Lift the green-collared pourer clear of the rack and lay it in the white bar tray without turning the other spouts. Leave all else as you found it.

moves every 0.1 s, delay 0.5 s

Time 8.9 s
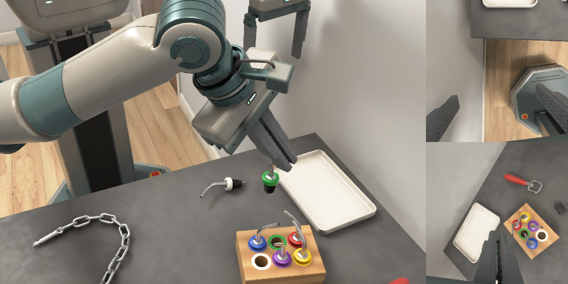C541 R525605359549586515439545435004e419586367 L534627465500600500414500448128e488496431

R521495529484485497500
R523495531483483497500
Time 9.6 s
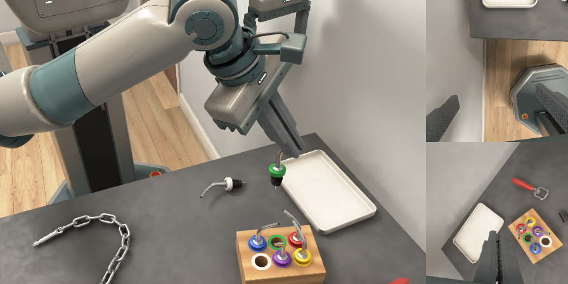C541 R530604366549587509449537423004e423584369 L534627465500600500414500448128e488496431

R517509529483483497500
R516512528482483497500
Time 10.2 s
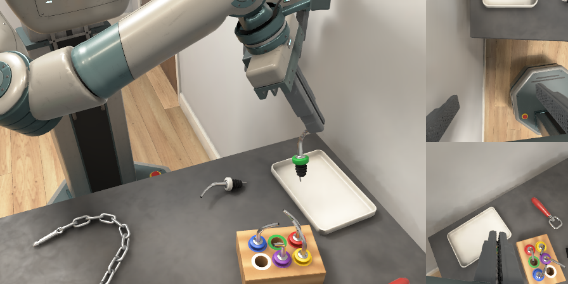C541 R541606380551586498476512404004e430584374 L534627465500600500414500448128e488496431

R508521522483483497500
R506523520483483497500
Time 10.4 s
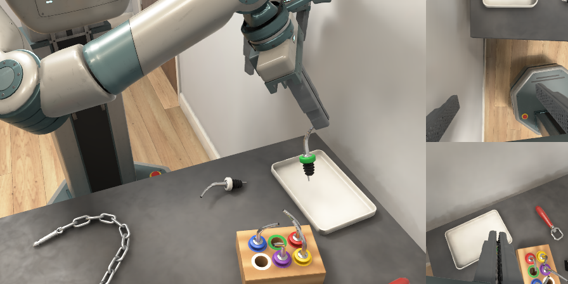C541 R544608385553585494486502401004e432584375 L534627465500600500414500448128e488496431

R504525518483483497500
R503526517483483497500
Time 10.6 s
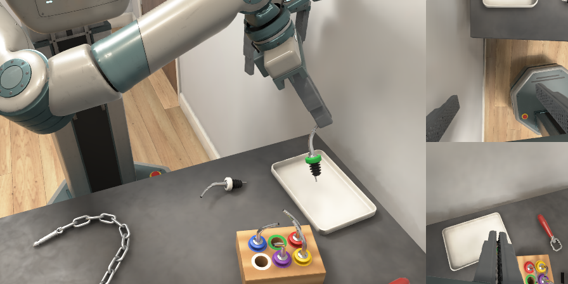C541 R546611389555583491496492400004e433585376 L534627465500600500414500448128e488496431

R502528516483483497500
R500529515483483497500
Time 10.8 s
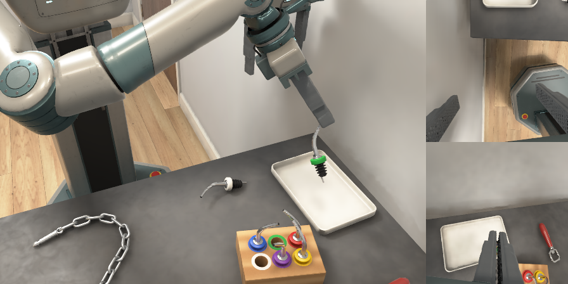C541 R548615393557581488505482402004e433587377 L534627465500600500414500448128e488496431

R499530513483483497500
R498530511483483497500
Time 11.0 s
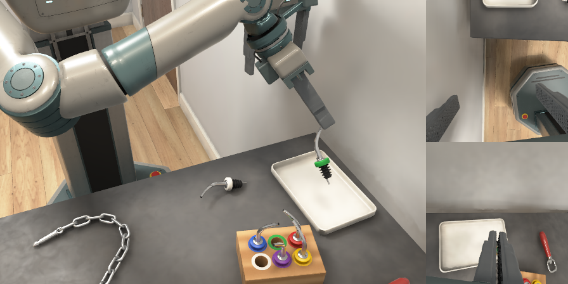C541 R550619396559579486515472405004e433589378 L534627465500600500414500448128e488496431

R497530510483483497500
R495531508483483497500
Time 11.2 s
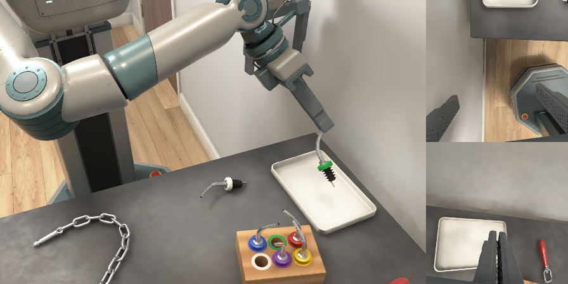C541 R551623399562577484523462410004e432591378 L534627465500600500414500448128e488496431

R494530507483484498500
R494529506483484498500
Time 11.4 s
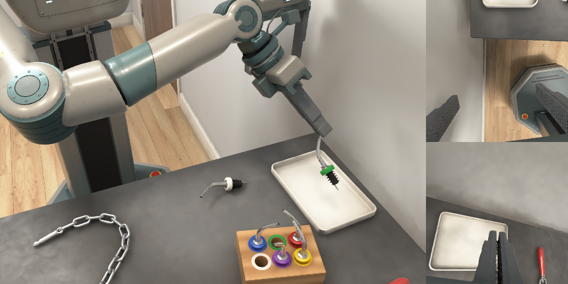C541 R551630402566573482533451420004e431593378 L534627465500600500414500448128e488496431

R494527505484485498500
R495524502488488498500
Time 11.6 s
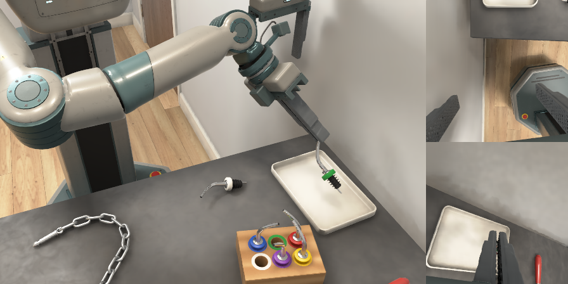C541 R551634403568571481538444426004e429595378 L534627465500600500414500448128e488496431

R496520501493493499500
R498516501
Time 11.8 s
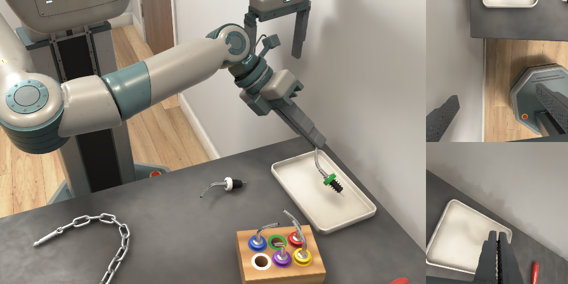C541 R550639404571568481544437436004e427597377 L534627465500600500414500448128e488496431

R499512501
R499507501
